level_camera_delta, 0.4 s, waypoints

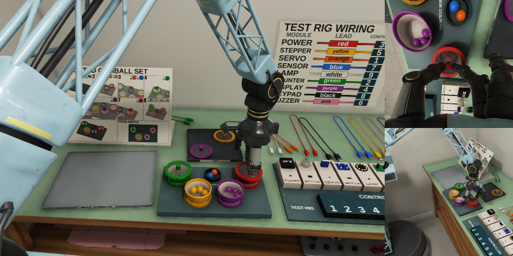R 188 590 702, 0 100 0, 2 0 100, 10, tips 0 -19 175, 30 97 176, 0 14 177, -30 96 176. Camera 679, 1 54 84, 100 -1 0

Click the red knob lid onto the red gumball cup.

R500501501500500500490t500500500i500500500m500498500r500499500
